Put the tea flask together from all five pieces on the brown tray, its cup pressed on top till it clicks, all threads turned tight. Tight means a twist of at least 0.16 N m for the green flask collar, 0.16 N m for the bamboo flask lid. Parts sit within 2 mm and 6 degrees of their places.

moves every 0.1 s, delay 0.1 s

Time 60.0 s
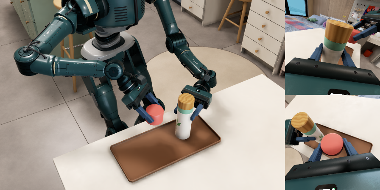C541 R512690445565571471459500409063e400650469 L536701452446513417416500554057e538693567

R527450509500496500500
R535461512501495499500
R542477514500496499500
R543495514500497500500
R540507512500497500500
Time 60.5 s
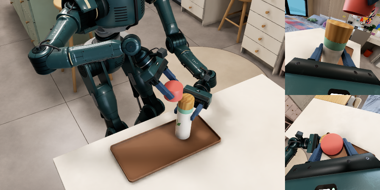C541 R529670452567570476466500406063e416645463 L536701452446513417416500554057e538693567

R528512509
R514511505500499499500
R504507501
R500503500500499500500
hold
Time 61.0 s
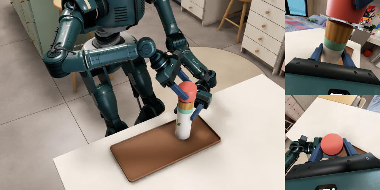C541 R540674455568570478468500405063e428647462 L536701452446513417416500554057e538693567

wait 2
R500501499
R501502498
hold
R500502500e500498500
R499503500e500498500
